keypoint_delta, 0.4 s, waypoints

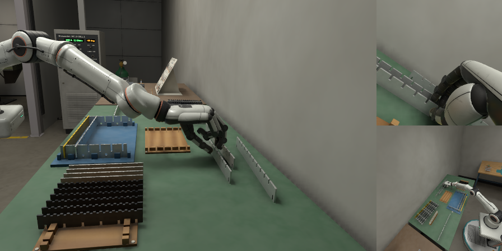R 88 302 865, 51 86 7, 85 -52 12, 12, tips 21 50 176, 34 83 178, 9 84 178, -14 57 93, -30 56 84. Base. Camera 344, 1 26 96, 100 -2 0

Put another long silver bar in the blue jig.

R496511500506497500496502498t500504500i500495500m500495500r500500500l500500500 B500500500
